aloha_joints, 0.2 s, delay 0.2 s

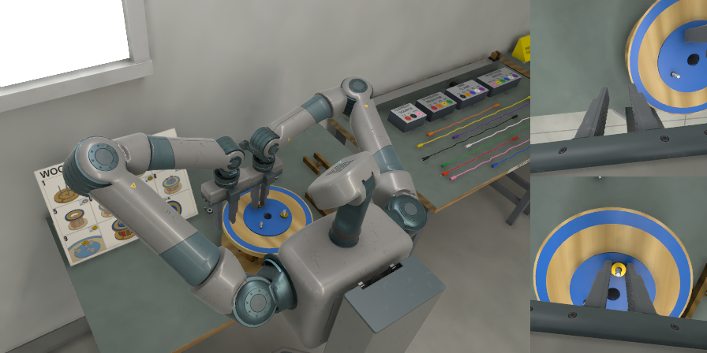R joints 106 24 -99 123 -79 80 -88, 455 -47 1011, 0 1 -100, 9 -100 -1, 23. L joints 135 32 -113 137 120 -67 93, 377 124 1098, 0 0 -100, 4 -100 0, 34. Torso joints 698. Base. Camera -363 559 2115, 57 -43 -69, -54 -84 8
[2.358, 0.557, -1.970, 2.384, 2.096, -1.173, 1.623, 0.26, 1.854, 0.416, -1.724, 2.149, -1.375, 1.395, -1.530, 0.18, 0.698, 0.000, 0.000, 0.000]

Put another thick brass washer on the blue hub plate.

[2.357, 0.557, -1.970, 2.383, 2.096, -1.173, 1.623, 0.26, 1.853, 0.414, -1.725, 2.150, -1.376, 1.395, -1.527, 0.30, 0.698, 0.000, 0.000, 0.000]
